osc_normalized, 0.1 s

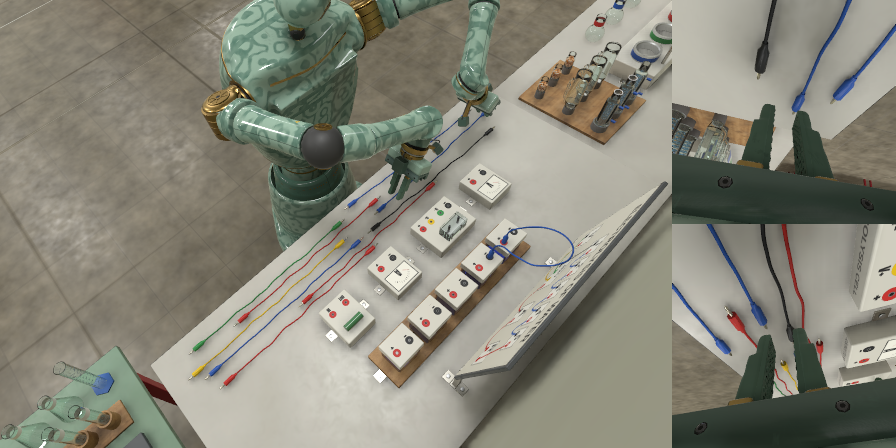R 470 -17 859, 2 -48 -88, 100 -1 3, 18. L 455 376 855, 0 50 -87, -100 -3 -2, 18. Base. Camera 935 -526 1854, -44 28 -85, 68 73 -11

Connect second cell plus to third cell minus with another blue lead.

[-0.063, 0.007, -0.049, -0.062, 0.018, 0.022, 0.67, -0.049, 0.043, -0.049, 0.052, 0.015, -0.011, 0.67, 0.000, 0.000, 0.000]
